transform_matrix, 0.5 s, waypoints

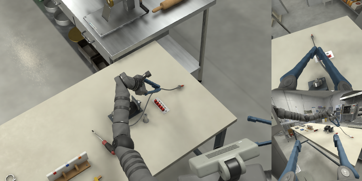R 366 -246 207, 25 97 -7, 97 -24 7, 124. L 757 129 130, 23 -70 -68, -96 -7 -25, 0. Camera -467 284 1726, 61 -2 -79, -13 -99 -8
right matrix: -0.050 0.968 0.246 0.366 0.084 -0.241 0.967 -0.246 0.995 0.069 -0.069 0.207; gripper: 0.124
left matrix: -0.131 -0.965 0.229 0.757 -0.711 -0.070 -0.700 0.129 0.691 -0.254 -0.676 0.130; gripper: 0.000

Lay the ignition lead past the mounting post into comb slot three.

right matrix: -0.050 0.968 0.246 0.366 0.083 -0.241 0.967 -0.246 0.995 0.069 -0.069 0.207
left matrix: -0.131 -0.963 0.235 0.755 -0.713 -0.073 -0.697 0.095 0.689 -0.259 -0.677 0.055
